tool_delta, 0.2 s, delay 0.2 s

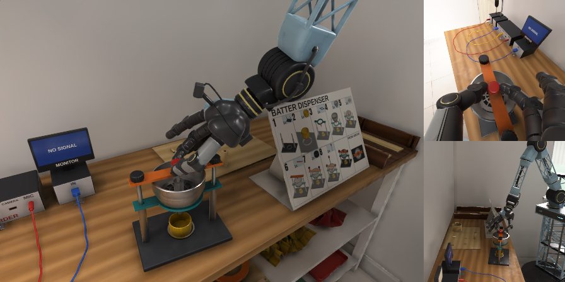R -62 301 467, -73 68 -7, -9 1 100, 22, tips 0 -25 176, 30 94 176, 0 20 178, -30 95 176. Camera 520, 1 47 88, 100 -2 0

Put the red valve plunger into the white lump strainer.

R500500500500500500512t500493500i500510495m500509500r500510495
